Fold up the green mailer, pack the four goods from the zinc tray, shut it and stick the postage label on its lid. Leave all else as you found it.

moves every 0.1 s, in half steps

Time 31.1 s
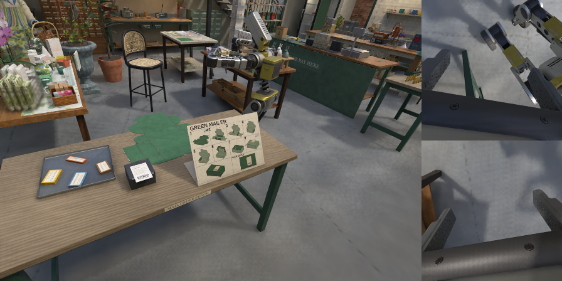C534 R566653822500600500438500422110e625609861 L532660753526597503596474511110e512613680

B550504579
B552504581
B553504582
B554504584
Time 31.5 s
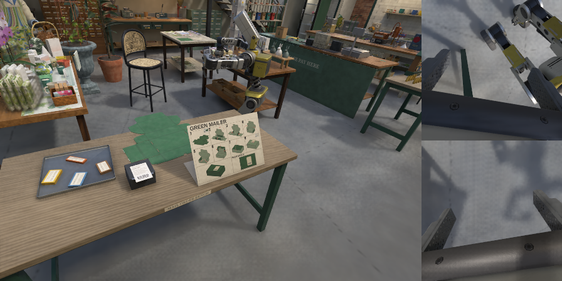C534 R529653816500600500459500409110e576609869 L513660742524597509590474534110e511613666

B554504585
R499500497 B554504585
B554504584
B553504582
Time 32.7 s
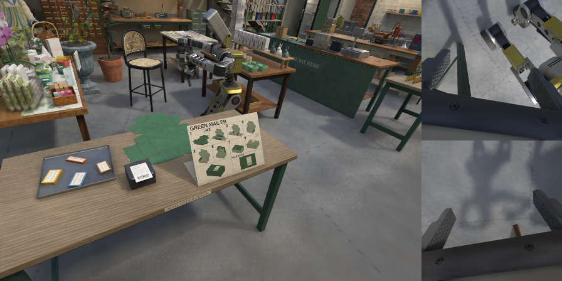C534 R444654757500600500526500403110e448609828 L479660690513597523549474583110e526613629

B530501546
B526500540
R501500503 L499500502 B521500534
B517501527
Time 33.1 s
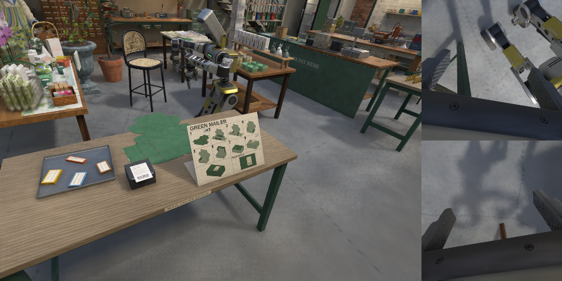C534 R434654741500600500537500407110e429609812 L477660679510597524538474589110e531613625

B512501519
B508500512
R500500504
B504500501
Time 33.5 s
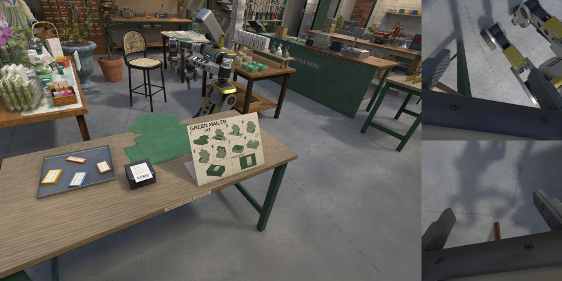C534 R431654736500600500541500409110e423609807 L477660675509597524534474590110e533613623

R500500500 L499500502 B509500500
R499500497 B517500500
B524500500
B531500500
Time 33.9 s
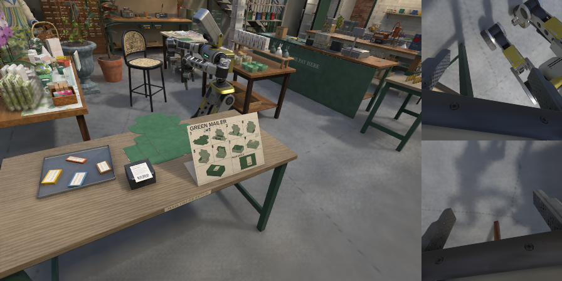C534 R426653733500600500541500409110e417609804 L471660672509597524534474590110e527613620

B537500500
B544500500
B549500500
B554500500
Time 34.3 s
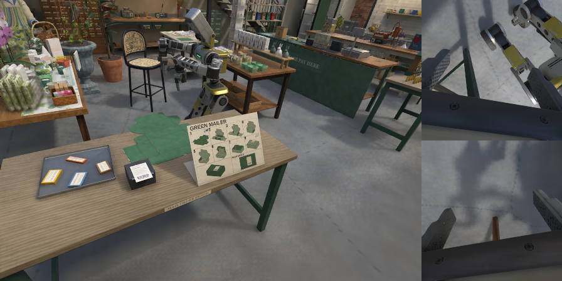C534 R409653726500600500541500409110e401609797 L454660665509597524534474590110e510613613

B559500500
B563500500
B566500500
B568500499
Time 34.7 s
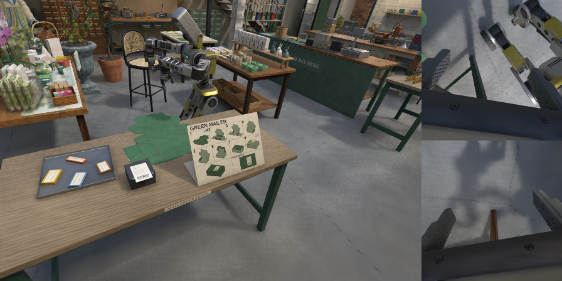C534 R384653715500600500541500409110e376609786 L430660654509597524534474590110e485613602

B571500499
B572500500
B573500500
R500500500 B572500500
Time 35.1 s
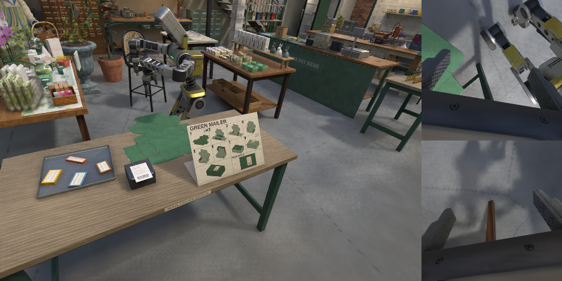C534 R356654702500600500541500409110e348609773 L401660641509597524534474590110e457613589

B572500500
B570500500
B568500499
B564500499
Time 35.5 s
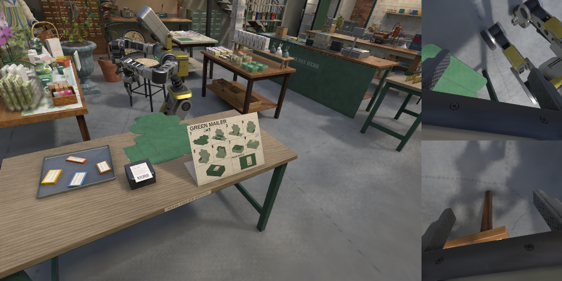C534 R328654690500600500541500409110e320609760 L373660628510597524534474590110e429613576

B561500500
B557500500
B552500500
B546500500
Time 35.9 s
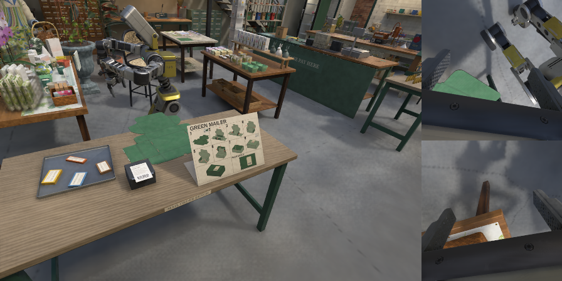C534 R305654679500600500541500409110e297609750 L350660618510597524534474590110e406613566

B541500500
B535500500
B528500500
B521500500
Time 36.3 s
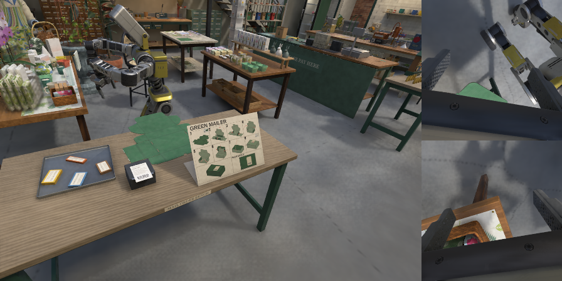C534 R291654673500600500541500409110e283609744 L336661612510596524534474590110e392613560

B513500500
B506500500
hold
hold
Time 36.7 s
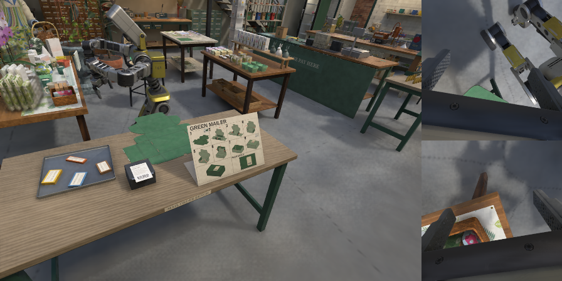C534 R288653672500600500541500409110e280609742 L333660610510597524534474590110e389613558

hold
hold
B502500500
B512500500
